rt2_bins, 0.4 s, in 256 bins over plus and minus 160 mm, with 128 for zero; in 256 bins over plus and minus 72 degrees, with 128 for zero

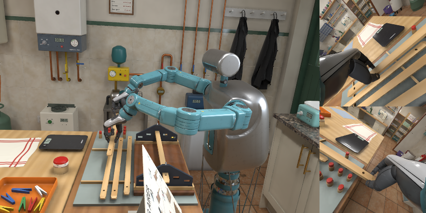R 658 -192 967, 1 21 -98, 100 0 1, 7, tips 15 31 124, 16 63 125, 7 45 63. L 655 177 968, 0 0 -100, -100 0 0, 7, tips 15 -32 124, 15 -63 125, 7 -45 63. Base. Camera 542 1322 1516, -8 -95 -31, -100 7 6

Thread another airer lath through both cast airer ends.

0 109 59 128 139 128 129 255 128 128 128 128 127 128 128 128 128 108 60 128 128 128 128 255 128 128 127 128 129 127 128 128 128 128 128 128
